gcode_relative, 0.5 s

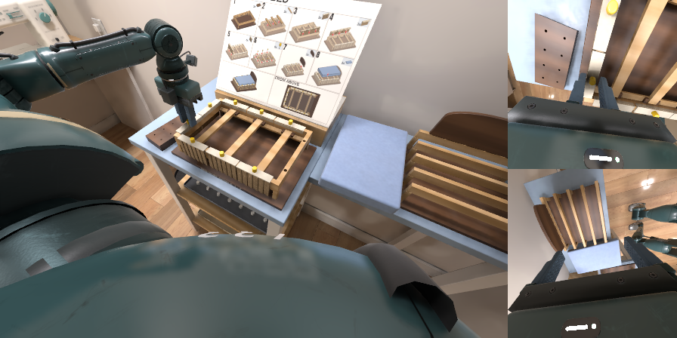R 548 -258 350, 0 0 -100, -100 0 0, 110. L 399 450 94, -1 1 -100, 0 -100 -1, 24. Base. Head 31 52. Camera 94 39 461, 53 32 -78, 52 -85 0

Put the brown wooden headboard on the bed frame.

T1 G91 G1 X0.0 Y0.0 Z0.0 A0.0 B0.0 C0.0 S67.6
T2 G91 G1 X-0.3 Y-2.5 Z53.8 A0.0 B0.0 C-7.8 S24.4
